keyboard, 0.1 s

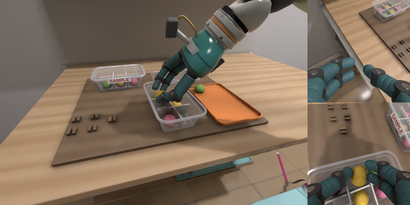R 18 157 257, -58 80 16, -1 -20 98, 19, tips 0 -18 146, 12 17 146, -12 19 147. L -373 62 154, 22 75 62, 94 1 -35, 12, tips 0 15 146, 12 -14 147, -12 -14 147. Base. Head -14 36. Camera 233, 0 59 81, 100 0 0

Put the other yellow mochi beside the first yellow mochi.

R> x2 L> x1
